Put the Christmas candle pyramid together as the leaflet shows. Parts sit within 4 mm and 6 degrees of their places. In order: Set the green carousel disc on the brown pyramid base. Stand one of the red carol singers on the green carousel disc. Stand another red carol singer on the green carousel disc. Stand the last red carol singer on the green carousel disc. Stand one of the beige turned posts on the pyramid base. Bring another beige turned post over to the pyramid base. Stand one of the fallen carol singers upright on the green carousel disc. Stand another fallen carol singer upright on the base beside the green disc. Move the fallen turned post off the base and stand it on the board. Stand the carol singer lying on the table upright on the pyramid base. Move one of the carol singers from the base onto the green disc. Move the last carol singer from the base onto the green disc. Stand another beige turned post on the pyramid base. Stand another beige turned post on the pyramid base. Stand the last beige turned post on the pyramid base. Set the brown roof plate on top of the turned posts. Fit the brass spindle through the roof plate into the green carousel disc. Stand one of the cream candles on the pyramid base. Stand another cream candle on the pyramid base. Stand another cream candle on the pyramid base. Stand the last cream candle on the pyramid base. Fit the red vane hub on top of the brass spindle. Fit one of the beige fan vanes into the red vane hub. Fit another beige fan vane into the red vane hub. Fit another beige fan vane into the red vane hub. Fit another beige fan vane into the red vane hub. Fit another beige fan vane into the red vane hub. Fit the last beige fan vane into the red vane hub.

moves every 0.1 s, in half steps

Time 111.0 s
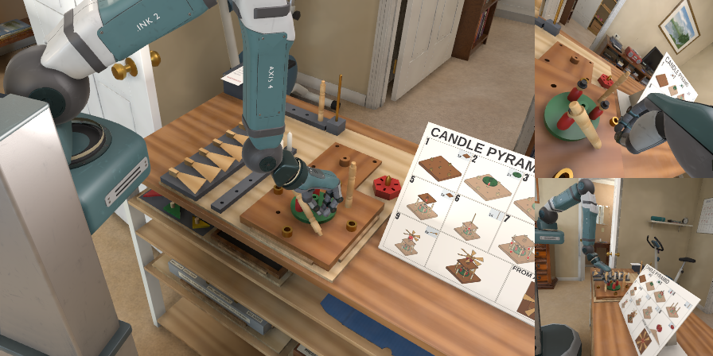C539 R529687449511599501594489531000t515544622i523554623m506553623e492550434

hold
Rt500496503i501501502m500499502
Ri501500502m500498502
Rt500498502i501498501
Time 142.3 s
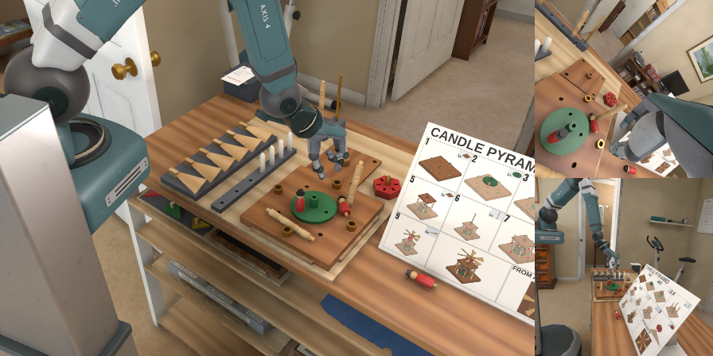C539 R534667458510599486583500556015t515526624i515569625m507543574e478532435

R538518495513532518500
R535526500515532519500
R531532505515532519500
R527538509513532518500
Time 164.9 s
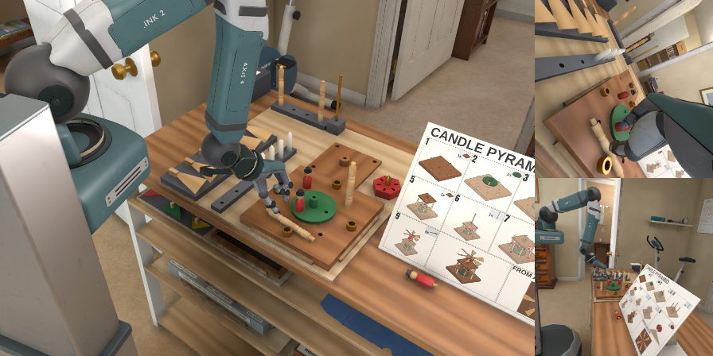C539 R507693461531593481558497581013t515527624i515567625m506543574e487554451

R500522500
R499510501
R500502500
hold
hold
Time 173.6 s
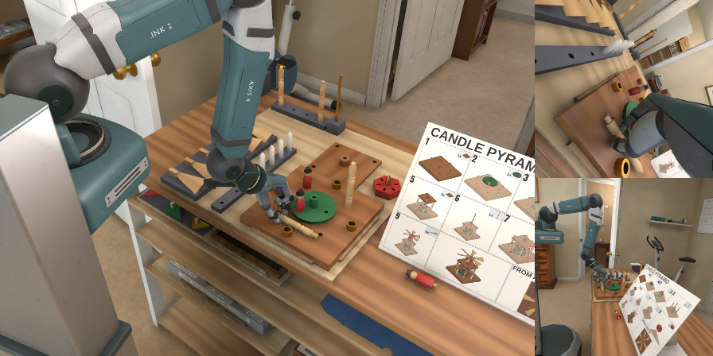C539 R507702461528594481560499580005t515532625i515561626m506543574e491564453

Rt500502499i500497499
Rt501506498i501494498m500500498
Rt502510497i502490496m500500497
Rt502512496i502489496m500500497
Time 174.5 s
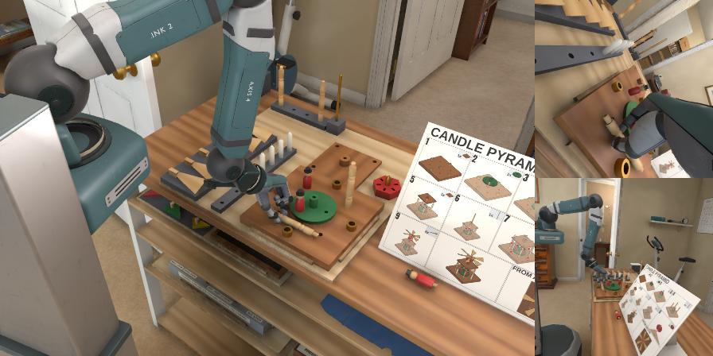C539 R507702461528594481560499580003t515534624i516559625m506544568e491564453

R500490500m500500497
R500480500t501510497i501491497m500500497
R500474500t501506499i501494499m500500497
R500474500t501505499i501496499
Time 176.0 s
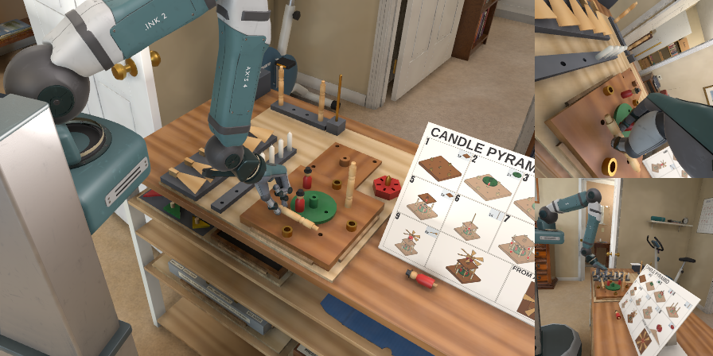C539 R507694462528594481559499580004t515533624i516560626m507544565e488556452

R500440500
R500420500
R500406500
R501404501503502500500
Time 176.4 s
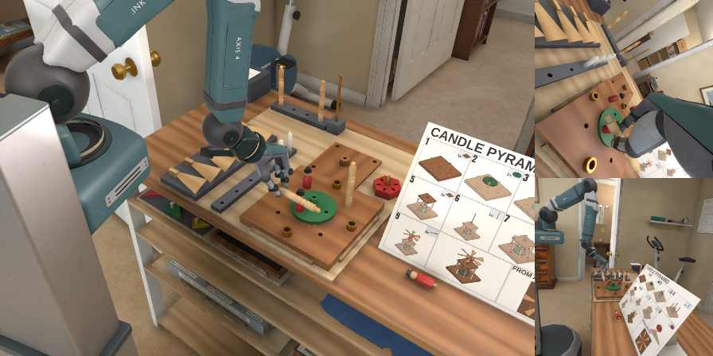C539 R507679462528594481559499580004t515533624i516560626m507544565e480540447

R502418516506504500500i500494498m500500501
R504436537511504502500
R509450566520508505500t501505499
R513458589530512506500
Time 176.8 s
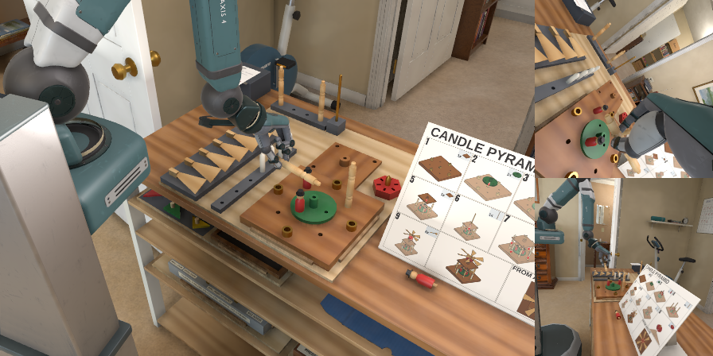C539 R508664469526596488562493578004t515533624i516559625m507544566e469528444

R514464601534514507500
R513470606536514509500t501507498i501494498
R512476607536514512500t501508498i501493498m500500499
R510482606536516512500t501509497i502492497m500501498
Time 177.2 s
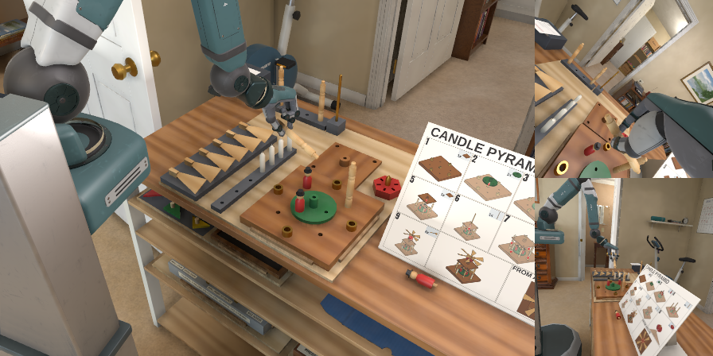C539 R511658491520598509571480567004t515533624i516559625m507544566e465527449

R510486606537514513500t501510497i502490497
R510490606536514515500t501511497i502489497m500501498
R510492603536514515500t501512497
R510496600534514516500i501489496
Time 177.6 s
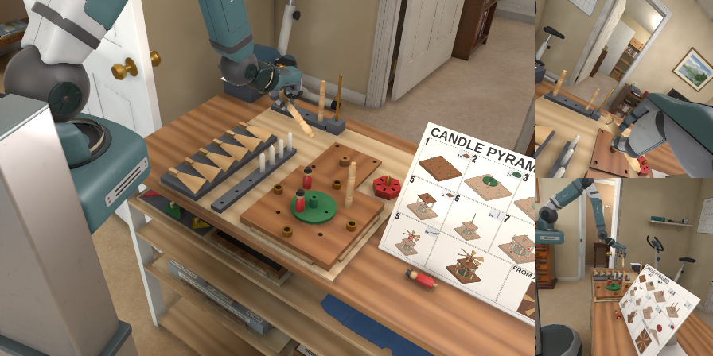C539 R513656513512594531580472553004t515533624i516559626m507545563e464532457

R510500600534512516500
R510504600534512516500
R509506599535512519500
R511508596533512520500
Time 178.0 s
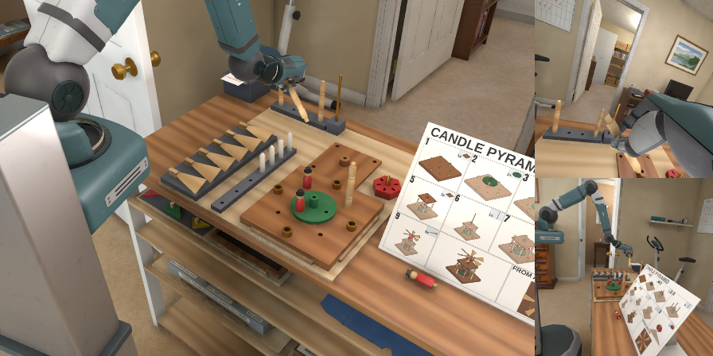C539 R515656534504585552588472539004t515533624i516559625m507545563e465540465

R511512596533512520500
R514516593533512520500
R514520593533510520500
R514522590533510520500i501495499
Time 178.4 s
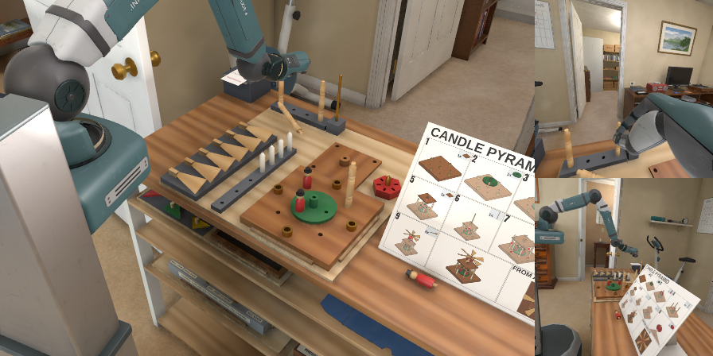C539 R517658555497571570594478525000t516541623i517552623m507545563e467553474

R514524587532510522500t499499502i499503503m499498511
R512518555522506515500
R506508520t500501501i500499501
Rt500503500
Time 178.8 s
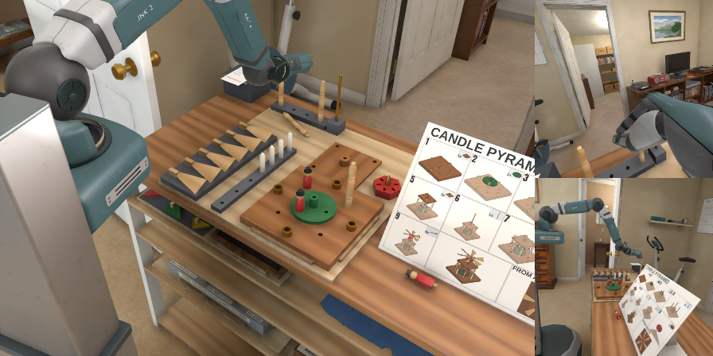C539 R519662568494559580597485518000t515540624i516554626m506543573e467563479

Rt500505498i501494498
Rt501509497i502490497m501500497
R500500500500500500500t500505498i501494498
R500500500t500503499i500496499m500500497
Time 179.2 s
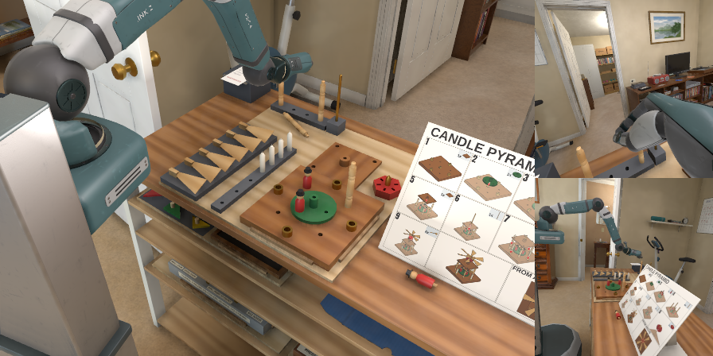C539 R519661567494559580597485518000t515541624i517552625m506543572e467563479

Rm500500497
Rt500503499i500497499m500500497
R500500500
Rm500501499
R500504500497500500500t500501499i500499499
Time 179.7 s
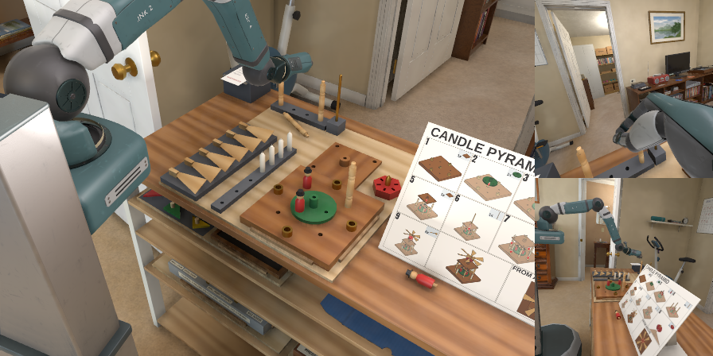C539 R519661567494559580597485518000t515540624i517552625m506544568e467563479

R503514500492498500500t500494500i500506500m500500503
R506530500483496498500t500488500i499513500m500500505
R510546498474492498500t500487500i499514500m500500502
R511558497470490497500m500500502
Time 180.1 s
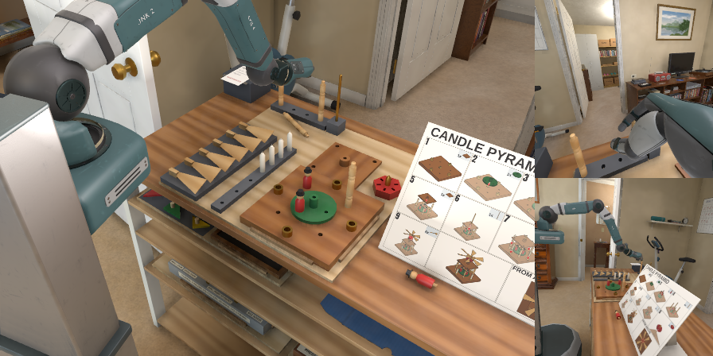C539 R520669567492570571596487524010t515529624i516564625m506544572e468566479

R514562497467490497500i499505500m500500502
R514564497467488497500
R513562498467486497500
R510562498467486500500
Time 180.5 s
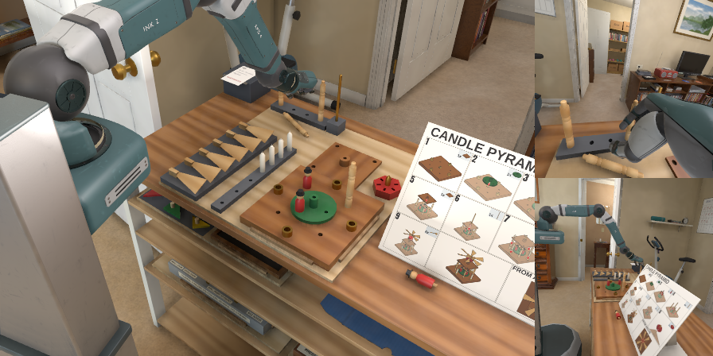C539 R522683566488584553593491535014t515527624i515567625m506544574e470573480

R508560500469486501500
R508560500472486501500
R506560500479488502500
R503554500487494502500
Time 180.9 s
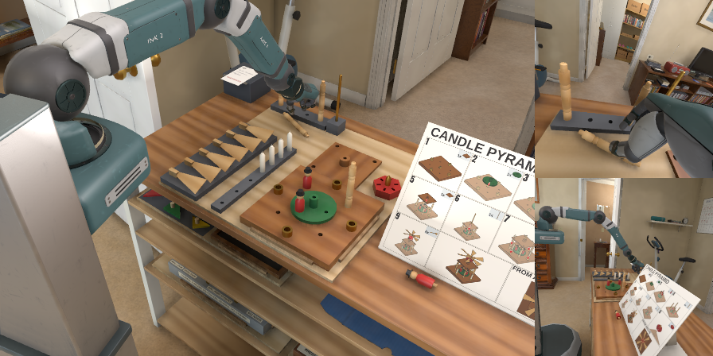C539 R523696565483592535590500544014t515527624i515567625m506544574e471584481

R503544500
R501528499
R501514499
R500504500
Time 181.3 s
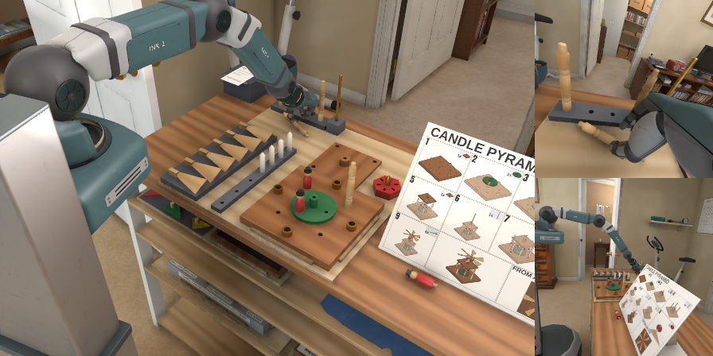C539 R524701565483592534590500544014t515527624i515567625m506544574e471591481

hold
R500500500
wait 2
R500510500
R500520500
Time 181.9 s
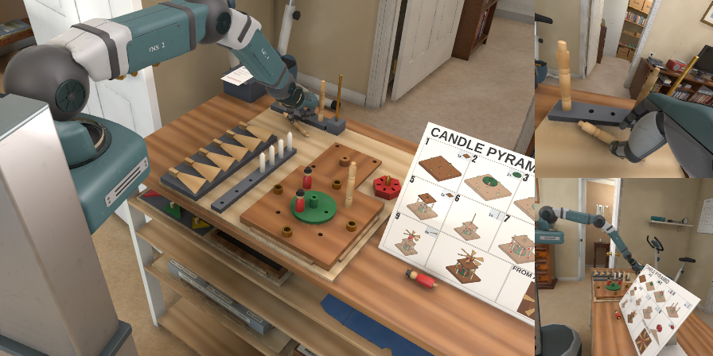C539 R524702565483592534590500544014t515527624i515567625m506544574e471592481

R500526500
R500522500
R500516500
R500510500
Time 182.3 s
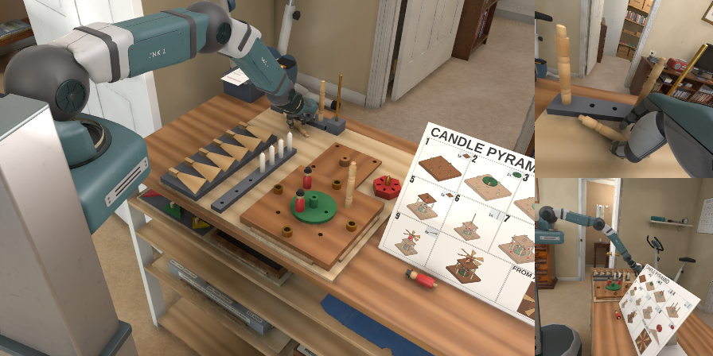C539 R523706565483592534590500544014t515527624i515567625m506544574e471597481

R500506500
R500506500
hold
hold
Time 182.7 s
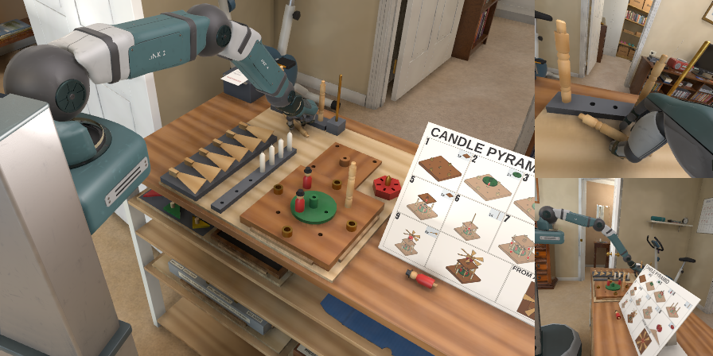C539 R523707565483592535590500544014t515527624i515567625m506544574e471598481

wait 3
Rt500504500i500496500
hold
Ri500496500
R500502500t500503500i500496500
Ri500496500
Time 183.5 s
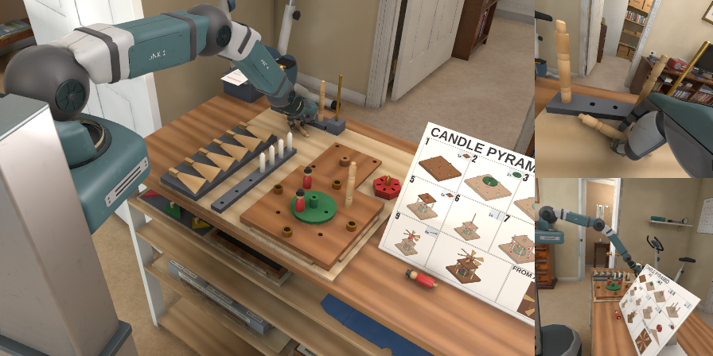C539 R523707565483592535590500544008t515530624i515563625m506544574e471598481

Rt500502500i501496500
Rt500503500i501495500
hold
Ri500496499
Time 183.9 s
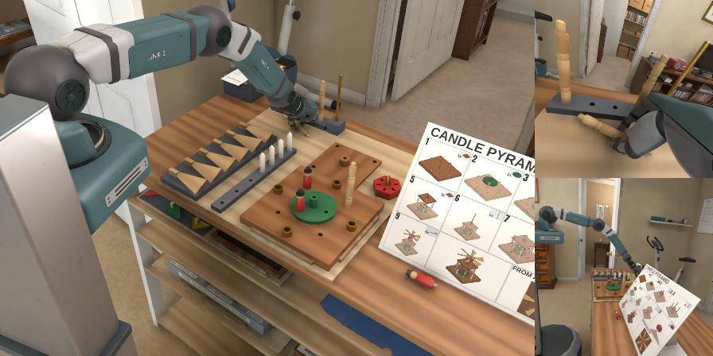C539 R524707565483592535590500544005t515532624i516560626m506544574e471598481

Rt500508497i501490496m500500498
Rt501515495i502484494m500500497
Ri503485494m500500497
R500500500t501511497i502490497m500500497
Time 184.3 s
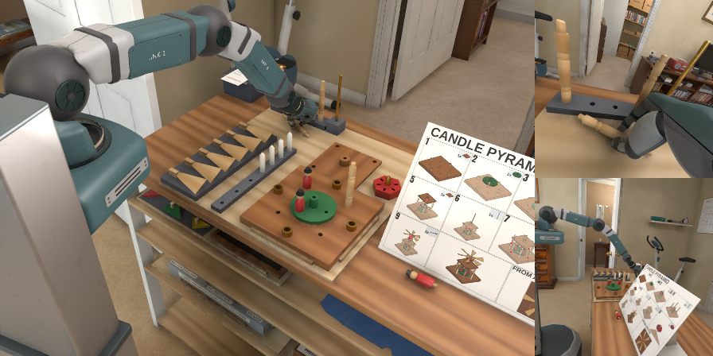C539 R523707565483592534590500544003t515533624i516558625m507544571e471598481

Rt500507498i501494498m500500497
Rm500500497
Rm500500497
Rm500500497
hold
Rt501507498m500500497
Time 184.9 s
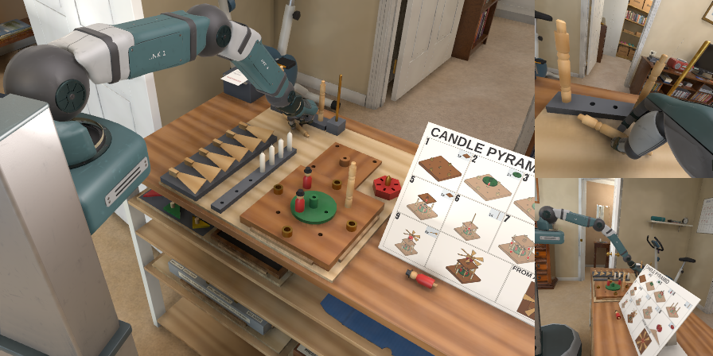C539 R523707565483592534590500544004t515532624i516558625m507544566e471598481

hold
hold
Rm500501498
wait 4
R500496500
R500492500
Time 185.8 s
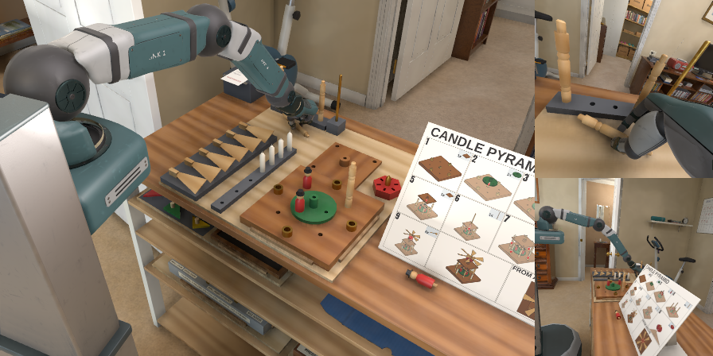C539 R523707565483592534590500544005t515532624i516558625m507545563e471598481

R500490500
hold
hold
hold
hold
